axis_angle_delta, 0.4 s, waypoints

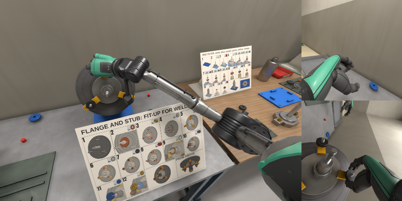R 614 8 301, 90 2 -43, 7 98 20, 31, tips 17 25 124, 24 70 125, 7 72 125, -10 43 56, -22 41 51. L 534 502 164, 83 -24 -51, -47 -80 -38, 52, tips 16 -13 124, 24 -80 125, 6 -81 125, -10 -40 66, -21 -39 60. Base. Head -18 40. Camera 92 -27 565, 71 -24 -66, -31 -95 1

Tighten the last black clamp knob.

right position: 0.1 0.0 0.0; rotation: 0.90 -0.03 -0.44 11.5; gripper: 1.7; thumb: -0.2 1.8 -0.5; index: -0.2 -0.8 -0.2; middle: 0.0 -1.1 -0.4; ring: 0.0 -0.1 0.0; little: 0.0 0.0 0.0
left position: 0.0 0.0 0.0; gripper: 5.2; thumb: 0.0 0.0 0.0; index: 0.0 0.0 0.0; middle: 0.0 0.0 0.0; ring: 0.0 0.0 -0.1; little: -0.1 0.0 -0.1
base: 0.0 0.0 0.0
